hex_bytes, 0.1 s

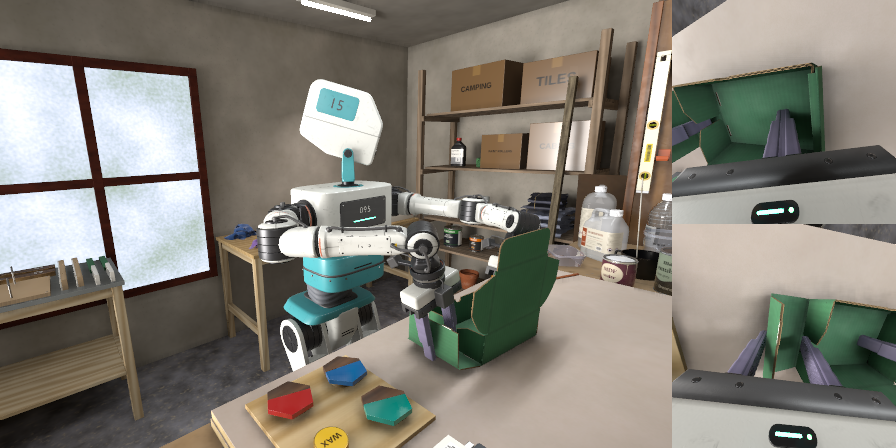R 218 434 706, 22 97 14, 81 -26 52, 60. L 383 450 815, -29 94 -18, 79 34 51, 0. Base. Camera 502, -1 22 98, 100 3 0

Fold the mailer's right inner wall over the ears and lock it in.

7FF81A7D08697FE80187D800800800800800800FFF800800800
